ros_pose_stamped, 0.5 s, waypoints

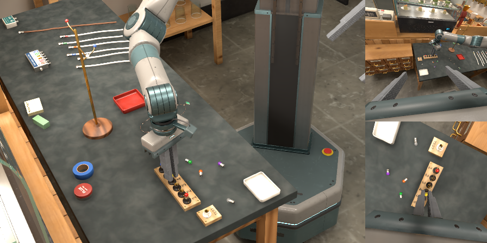R 726 -209 844, 0 1 -100, 87 -49 -1, 10. L 624 215 1207, 28 -68 -68, -77 -58 26, 128. Camera 1711 185 1898, -73 -26 -64, -27 96 -8
right_pose: {position: {x: 0.7264, y: -0.2086, z: 0.8444}, orientation: {x: -0.864, y: -0.504, z: 0.000, w: 0.004}}
right_gripper: {position: 0.0096}
left_pose: {position: {x: 0.6242, y: 0.2151, z: 1.2066}, orientation: {x: 0.842, y: -0.363, z: 0.287, w: 0.278}}
left_gripper: {position: 0.1280}

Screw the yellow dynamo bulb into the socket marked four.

right_pose: {position: {x: 0.7263, y: -0.2099, z: 0.8443}, orientation: {x: -0.776, y: -0.631, z: 0.003, w: 0.002}}
right_gripper: {position: 0.0176}
left_pose: {position: {x: 0.6243, y: 0.2149, z: 1.2065}, orientation: {x: 0.842, y: -0.363, z: 0.287, w: 0.277}}
